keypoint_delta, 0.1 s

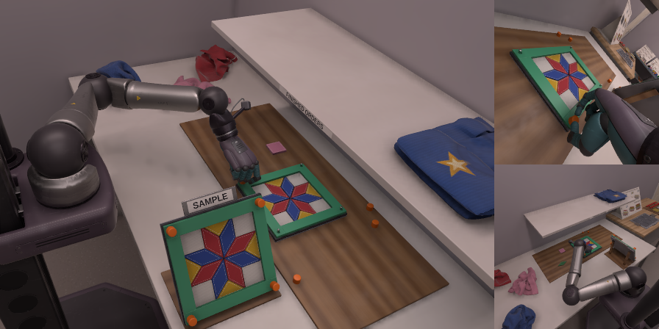R 40 809 904, -3 100 -2, 74 1 -67, 5, tips 19 32 107, 20 60 108, 7 45 63, -10 43 56, -22 42 51. Base. Camera 851, 4 64 77, 100 -7 0

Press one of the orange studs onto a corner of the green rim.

R500509500504500497497499504t502513493i501488493m500499500r500500500l500500500
